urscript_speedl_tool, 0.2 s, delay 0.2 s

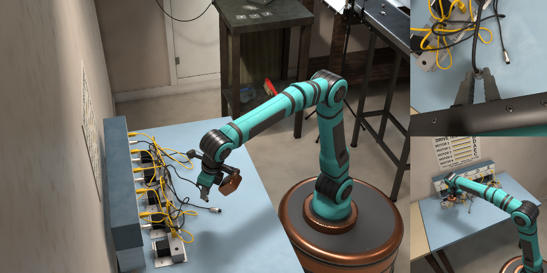R -48 1121 1194, -20 98 6, 39 2 92, 16. Base. Camera 1283, -2 59 81, 100 4 0

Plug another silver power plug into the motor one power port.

speedl(in_tool([0.038, -0.253, 0.039, 0.16, 0.66, -0.05]), a=5)
rq_move(254)
set_base([0.000, 0.000, 0.00])
